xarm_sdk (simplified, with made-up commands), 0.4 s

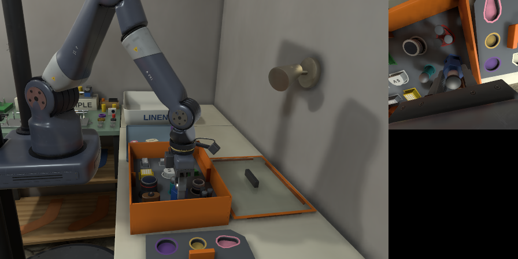R 409 -209 92, -1 0 -100, 0 -100 0, 41. Base. Camera 269 -869 533, 23 90 -36, 97 -22 7
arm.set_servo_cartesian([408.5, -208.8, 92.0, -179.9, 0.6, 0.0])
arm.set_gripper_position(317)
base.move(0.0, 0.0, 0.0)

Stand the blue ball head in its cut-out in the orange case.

arm.set_servo_cartesian([408.2, -211.4, 82.3, -180.0, 0.5, 0.0])
arm.set_gripper_position(232)
